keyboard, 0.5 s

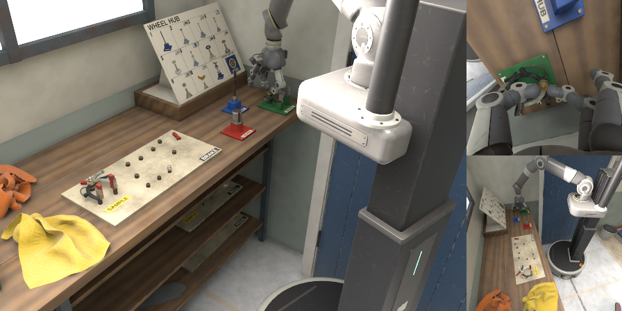R 158 709 1582, 0 100 0, -51 0 86, 10, tips 0 -19 158, 30 94 176, 0 15 160, -30 94 176. Base. Camera 768, 1 54 84, 100 -2 0

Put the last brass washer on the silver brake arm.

> f3 x10
